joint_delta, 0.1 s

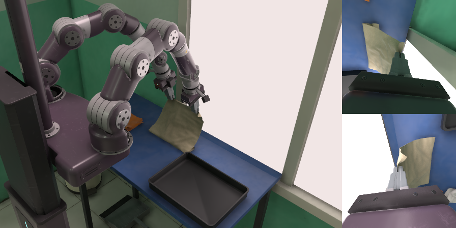R joints -8 40 24 82 1 16 -83, 560 -116 169, 29 5 -96, -96 0 -29, 2. L joints -17 44 23 76 1 20 -73, 563 35 167, 27 -9 -96, 96 2 27, 2. Torso joints 811. Base. Camera -444 -913 1041, 60 56 -58, 69 -72 1

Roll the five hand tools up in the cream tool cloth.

R501528495470476486524498 L506522497477495481498502 B500500500
